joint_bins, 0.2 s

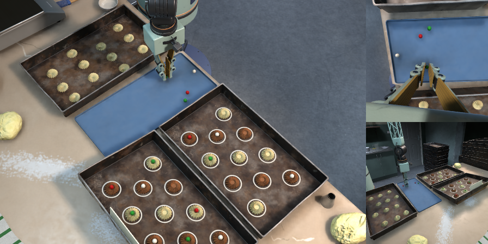R joints 74 41 134 1 5 -33, 176 -522 909, 0 0 -100, -67 -74 0, 13. Torso joints 222. Base. Camera 534 -1454 2111, -16 52 -84, 95 31 1

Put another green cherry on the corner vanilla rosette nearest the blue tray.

123 121 124 127 139 134 17 128 128 128 128
